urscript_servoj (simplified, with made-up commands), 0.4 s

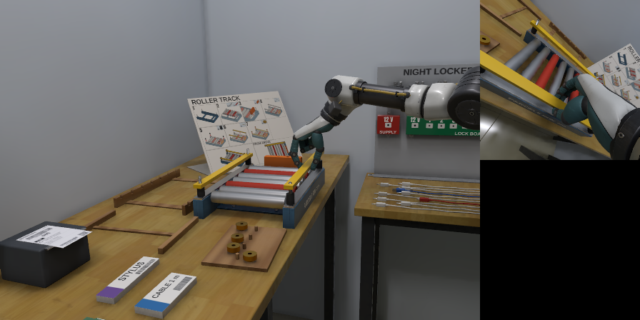R joints 33 39 59 44 -60 -20, 549 -562 107, 3 -3 -100, 100 -3 3, 16, tips 15 31 124, 23 62 125, 8 62 126, -10 43 56, -22 42 51. Torso joints 409. Base. Camera 310 523 380, 36 -91 -22, -93 -36 -4
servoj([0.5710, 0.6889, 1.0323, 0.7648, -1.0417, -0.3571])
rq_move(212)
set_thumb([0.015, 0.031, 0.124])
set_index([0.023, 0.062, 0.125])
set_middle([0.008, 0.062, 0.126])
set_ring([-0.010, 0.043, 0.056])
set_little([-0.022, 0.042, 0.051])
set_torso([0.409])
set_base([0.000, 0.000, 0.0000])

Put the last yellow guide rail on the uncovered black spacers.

servoj([0.5774, 0.6747, 0.9908, 0.7641, -1.0122, -0.3830])
rq_move(251)
set_thumb([0.020, 0.061, 0.112])
set_index([0.021, 0.044, 0.118])
set_middle([0.006, 0.050, 0.120])
set_ring([-0.010, 0.043, 0.055])
set_little([-0.021, 0.041, 0.052])
set_base([0.000, 0.000, -0.0001])
